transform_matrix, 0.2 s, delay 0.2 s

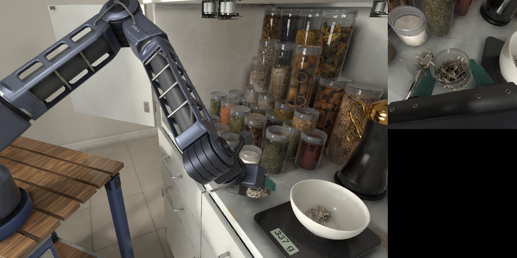R 797 213 41, 42 62 -66, 91 -27 33, 67. Camera 818 -293 453, -33 83 -46, 93 37 0
matrix: -0.030 0.907 0.421 0.797 0.735 -0.266 0.624 0.213 0.677 0.328 -0.659 0.041; gripper: 0.067

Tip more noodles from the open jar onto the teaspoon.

matrix: -0.253 0.893 0.373 0.792 0.843 0.014 0.538 0.221 0.475 0.450 -0.756 0.045; gripper: 0.061
